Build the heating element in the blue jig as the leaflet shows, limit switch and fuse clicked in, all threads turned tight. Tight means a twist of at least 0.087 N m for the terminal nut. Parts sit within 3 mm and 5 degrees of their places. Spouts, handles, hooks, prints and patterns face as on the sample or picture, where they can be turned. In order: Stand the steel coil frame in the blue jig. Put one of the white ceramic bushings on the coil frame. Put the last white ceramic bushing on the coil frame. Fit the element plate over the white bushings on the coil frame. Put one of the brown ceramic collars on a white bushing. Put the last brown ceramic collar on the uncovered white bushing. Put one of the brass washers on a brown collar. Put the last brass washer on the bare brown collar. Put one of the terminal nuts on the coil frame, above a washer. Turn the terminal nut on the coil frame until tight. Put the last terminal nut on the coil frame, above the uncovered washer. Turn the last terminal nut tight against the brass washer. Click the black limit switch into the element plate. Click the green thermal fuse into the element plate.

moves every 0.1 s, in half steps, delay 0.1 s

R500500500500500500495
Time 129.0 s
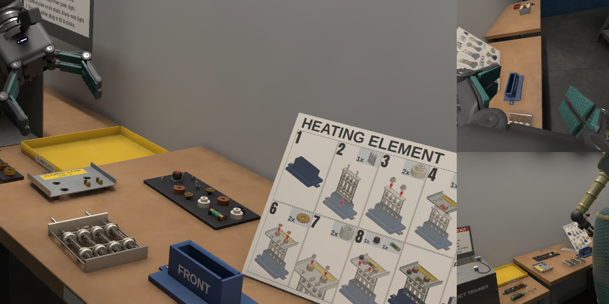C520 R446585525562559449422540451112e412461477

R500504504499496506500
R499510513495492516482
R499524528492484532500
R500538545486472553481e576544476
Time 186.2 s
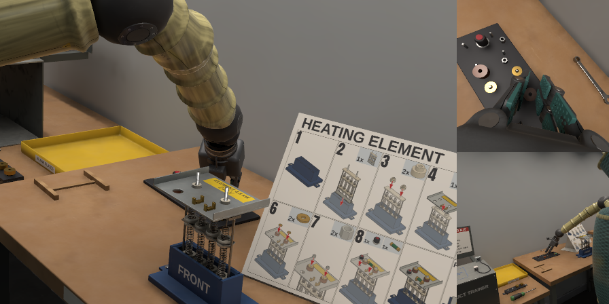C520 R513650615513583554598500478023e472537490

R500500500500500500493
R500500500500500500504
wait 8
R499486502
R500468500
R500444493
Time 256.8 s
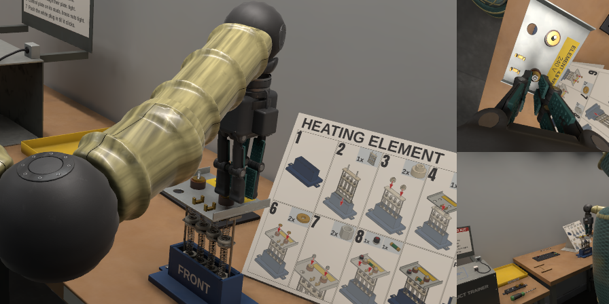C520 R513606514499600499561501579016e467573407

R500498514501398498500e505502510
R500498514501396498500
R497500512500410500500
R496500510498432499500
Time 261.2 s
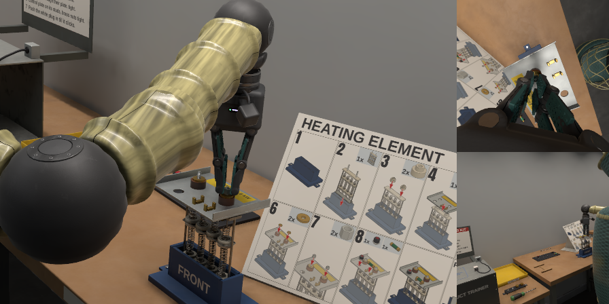C520 R510606521501600500400501508009e468570410

R497500501500500500507
hold
hold
hold
R500498500
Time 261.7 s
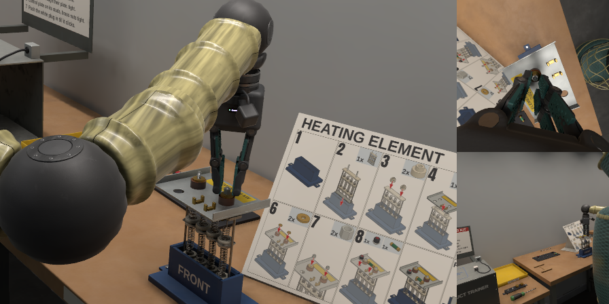C520 R510606521501600500400501508017e468570410

R500498500500498500500
R497498501500482500500
R493500500500458500500
R489500498501432498500
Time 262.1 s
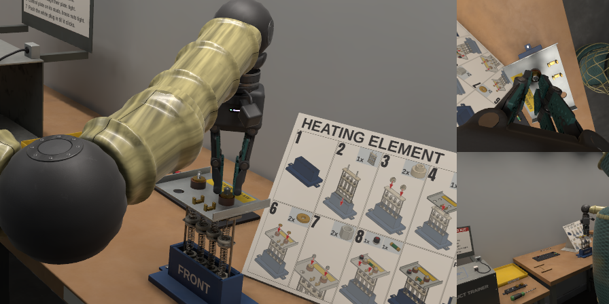C520 R509606521501600501400501492017e468570410

R488498497501410498500e497506493
R487498494500400500500e497506493
R488500493500398500500e497506493
R489498491501400498500e495502490
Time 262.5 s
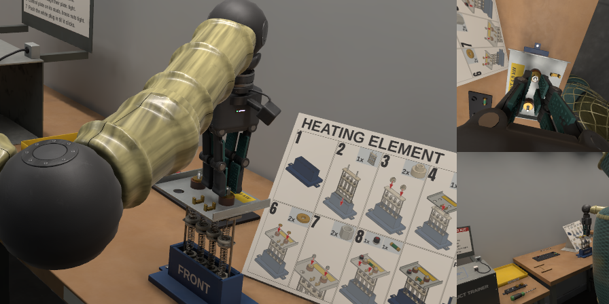C520 R507606519500600501430501429016e467571408

R490498489501400498500e495502490
R493498489500400500500e494504487
R498500487500400500500e497504493
R501500487501400498500e495502490
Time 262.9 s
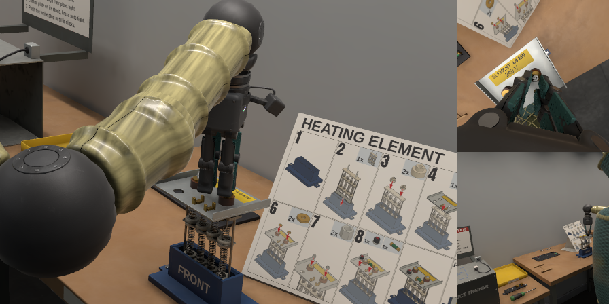C520 R506606517499600501498501400016e466572406

R501498487501400498500e495500490
R503500488500398500500e497508493
R508498491500398500500e500504500
R510500492500400500500e500502500
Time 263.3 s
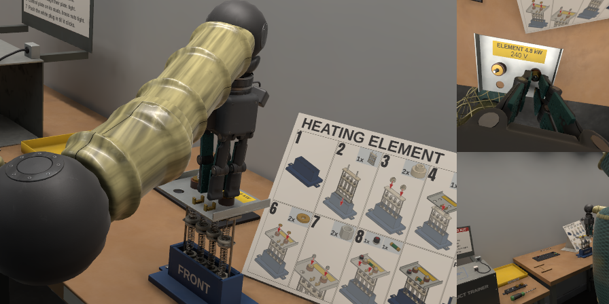C520 R507606514499600500568501427016e465573404

R511498493501400498500e500504500
R512500496501400498500
R513500498501400498500
R512498503501400498500
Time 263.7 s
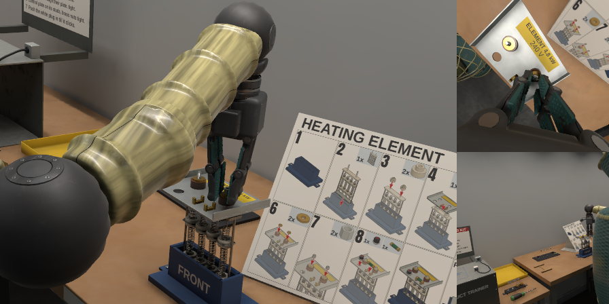C520 R510606512499600500600501493016e465573404

R511498505500400500500e505502510
R510500506498400499500e505504510
R512500507501400498500e505504510
R511498509501400498500e505502510
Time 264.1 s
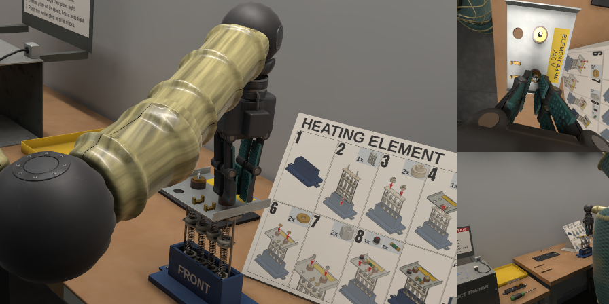C520 R513606514499600499577501564017e466573407

R507500511501400498500e505502510
R503500514501398498500e506500513
R502498515500398500500e505502510
R499498516500398500500e506500513
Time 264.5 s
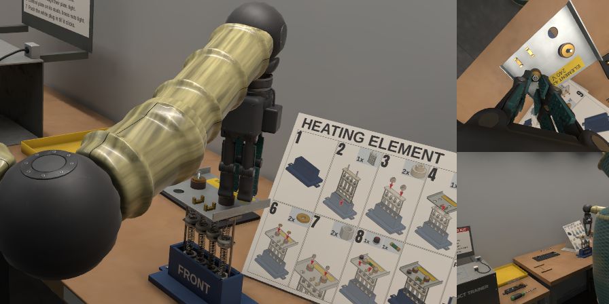C520 R514606516500600499512501599017e468573409

R496500514501408498500e503500507
R496500510501426498500e503502507
R497498505501454498500e503502507
R498498503500480500484
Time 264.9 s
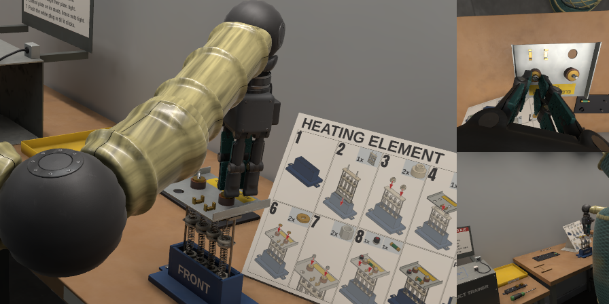C520 R513606518501600500458501591016e468574410

hold
hold
hold
hold
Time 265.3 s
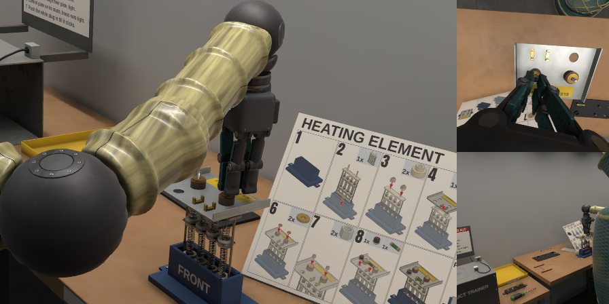C520 R513606518500600500456500590009e468574411

R500500500498516499500
R500500496498540499500
R501500491500566500500
R500500488500588500500e497502493
